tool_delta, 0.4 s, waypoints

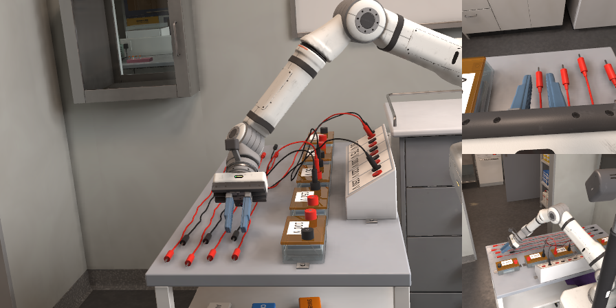R -29 460 1222, -14 57 -81, -98 0 17, 21. Camera 516, -2 25 97, 100 9 0

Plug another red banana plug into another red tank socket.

R487499532500500500500
